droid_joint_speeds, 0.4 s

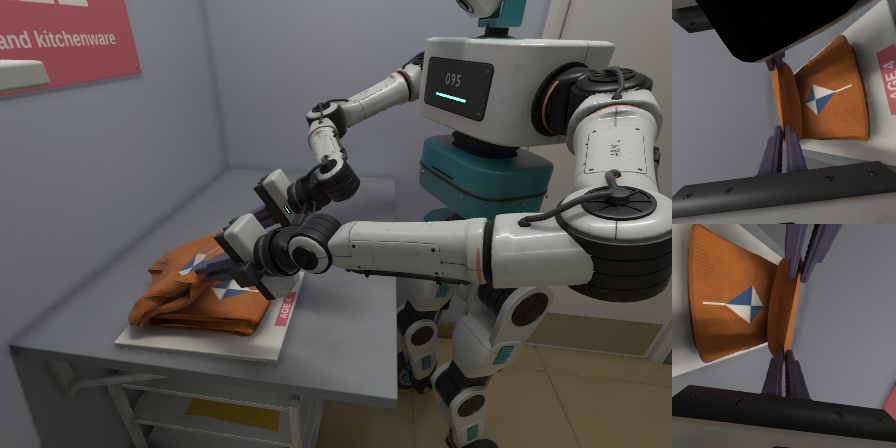R joints 70 -1 -91 79 15 -105 11, 597 -33 136, 74 -43 -53, 49 -20 85, 6. L joints 74 45 -92 88 -96 16 -83, 649 93 137, 60 -63 -49, -49 20 -85, 7. Torso joints 403. Base. Camera 590 619 503, -28 -83 -49, -95 31 1

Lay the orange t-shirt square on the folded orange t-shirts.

[-0.13, -0.05, -0.05, 0.03, -0.05, -0.06, 0.10, 0.95, -0.11, 0.11, -0.03, 0.13, -0.21, -0.06, 0.16, 0.95, 0.000, 0.000, 0.000, 0.000]
